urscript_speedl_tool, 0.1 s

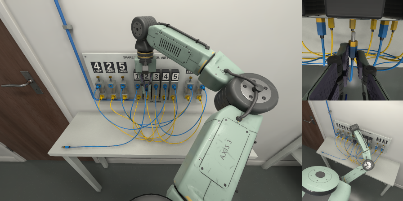R -22 290 465, 0 100 2, 100 0 2, 12. Base. Head 0 38. Camera 557, 0 61 79, 100 0 0

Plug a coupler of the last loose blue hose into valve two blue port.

speedl(in_tool([0.000, 0.003, 0.002, 0.02, -0.01, -0.04]), a=5)
rq_move(255)
set_base([0.000, 0.000, 0.00])
set_head([0.00, 0.00])
